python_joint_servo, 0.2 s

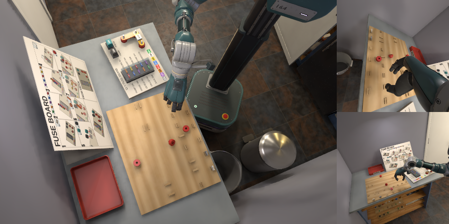R joints -11 31 4 124 29 -73 5, 425 -247 102, 1 -1 -100, 99 16 0, 38, tips 15 20 124, 24 73 126, 7 73 125, -10 40 66, -21 40 59. Torso joints 872. Base. Camera 796 -244 1045, -32 -2 -95, -31 95 8
arm.servo_j([-0.196, 0.542, 0.072, 2.170, 0.513, -1.274, 0.096])
arm.gripper.move(0.038)
arm.move_thumb(0.015, 0.020, 0.124)
arm.move_index(0.024, 0.073, 0.126)
arm.move_middle(0.007, 0.073, 0.125)
arm.move_ring(-0.010, 0.040, 0.066)
arm.move_little(-0.021, 0.040, 0.059)
torso.move(0.872)
base.move(0.000, 0.000, 0.000)

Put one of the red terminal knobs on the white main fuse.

arm.servo_j([-0.030, 0.514, -0.062, 2.075, 0.531, -1.291, 0.029])
arm.move_middle(0.007, 0.072, 0.125)
